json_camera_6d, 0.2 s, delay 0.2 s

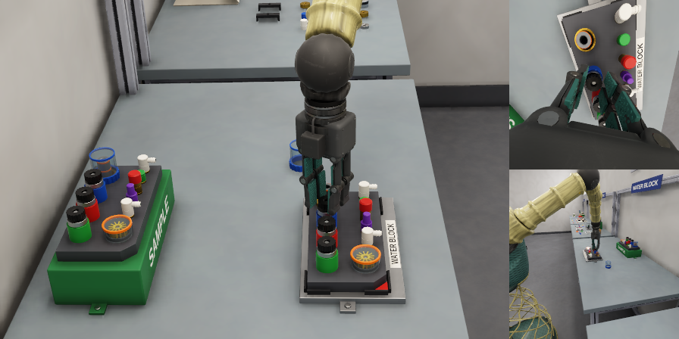R 117 41 1325, 6 86 51, 83 25 -51, 30. Camera 1684, -5 -85 -52
{"arm": {"position": [0.117, 0.041, 1.325], "rotation": [0.562, -0.453, 0.692, 0.825, 0.247, -0.508], "gripper": 0.030}}

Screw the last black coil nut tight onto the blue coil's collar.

{"arm": {"position": [0.117, 0.041, 1.324], "rotation": [-0.289, -0.480, 0.828, 0.956, -0.195, 0.220], "gripper": 0.030}}
